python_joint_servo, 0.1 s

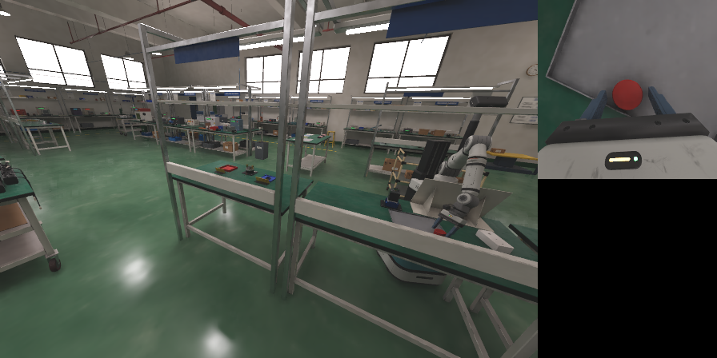R joints 29 47 100 -40 25 85, 562 -344 832, 7 -35 -93, -98 -21 0, 74. Torso joints 517. Base. Camera 1557 -1317 1492, -93 -8 -37, -10 99 3
arm.servo_j([0.501, 0.826, 1.738, -0.706, 0.428, 1.483])
arm.gripper.move(0.074)
torso.move(0.517)
base.move(0.000, 0.000, 0.000)

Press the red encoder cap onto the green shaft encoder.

arm.servo_j([0.501, 0.828, 1.737, -0.709, 0.427, 1.485])
